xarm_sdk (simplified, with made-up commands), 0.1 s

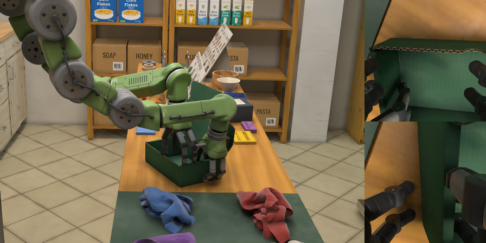R 564 -182 869, -1 26 -96, -5 96 26, 25, tips 19 -20 147, 18 21 147, -18 21 147, -18 -20 147. L 496 -118 920, 2 -11 -99, -5 99 -11, 101, tips 18 57 147, 18 -60 146, -18 -59 146, -18 57 147. Base. Camera -272 -1541 1592, 45 83 -33, 88 -47 3
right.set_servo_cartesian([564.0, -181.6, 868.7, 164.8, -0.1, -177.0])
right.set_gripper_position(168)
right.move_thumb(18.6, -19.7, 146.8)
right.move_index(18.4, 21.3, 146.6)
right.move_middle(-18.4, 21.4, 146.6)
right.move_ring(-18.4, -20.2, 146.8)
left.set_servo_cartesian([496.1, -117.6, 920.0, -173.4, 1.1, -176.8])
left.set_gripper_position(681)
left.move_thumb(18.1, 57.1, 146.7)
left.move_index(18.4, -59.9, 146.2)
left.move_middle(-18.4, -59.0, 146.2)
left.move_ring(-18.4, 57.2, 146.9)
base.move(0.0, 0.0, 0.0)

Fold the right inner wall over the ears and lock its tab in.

right.set_servo_cartesian([566.4, -181.2, 867.6, 164.8, -0.2, -176.9])
right.set_gripper_position(159)
right.move_index(18.4, 19.6, 146.5)
right.move_middle(-18.4, 20.4, 146.7)
right.move_ring(-18.4, -20.1, 146.8)
left.set_servo_cartesian([491.7, -103.8, 890.6, -180.2, 0.0, -176.1])
left.set_gripper_position(414)
left.move_thumb(18.1, 57.2, 146.7)
left.move_index(18.4, -20.1, 145.2)
left.move_middle(-18.4, -26.6, 147.2)
left.move_ring(-18.4, 57.5, 146.9)
base.move(0.0, -0.1, 0.0)
